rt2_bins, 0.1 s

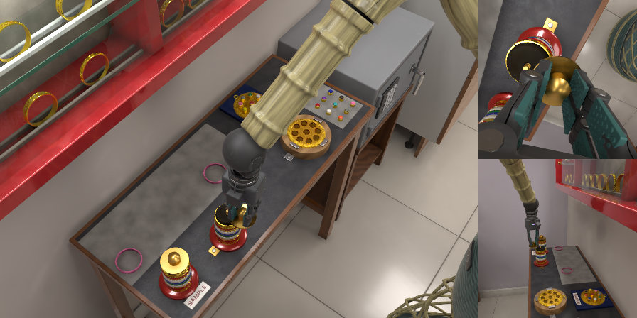R 679 17 153, 1 0 -100, -99 16 -1, 25. Base. Camera 480 608 1193, 20 -56 -80, -94 -34 0

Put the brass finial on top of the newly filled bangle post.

0 128 128 128 128 128 167 220 128 128 128
